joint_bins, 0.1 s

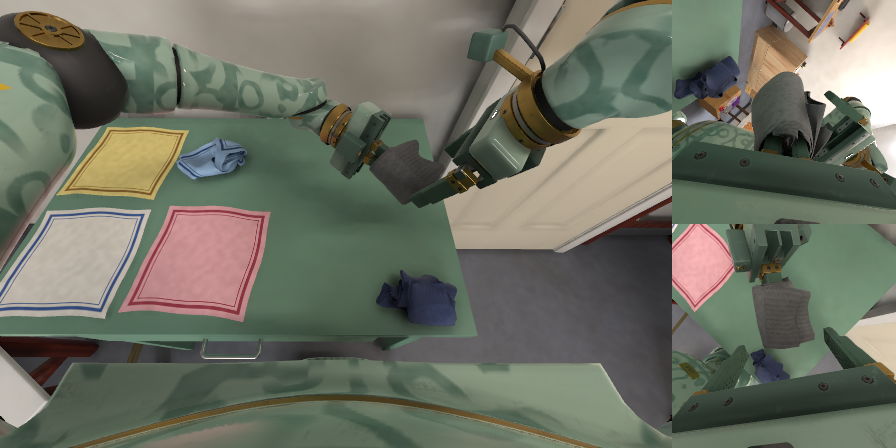R joints 118 59 -100 137 -111 75 4, 404 -149 1020, 25 35 -90, 81 -58 0, 106. L joints 103 7 -123 71 -144 -76 -161, 427 -113 984, -58 -79 -22, 23 -41 88, 7. Torso joints 284. Base. Head 0 60. Camera 155 0 1302, 50 0 -87, 0 -100 0

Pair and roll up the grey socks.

125 125 125 127 123 124 132 245 127 128 128 128 128 128 128 1 129 128 128 128 128 128
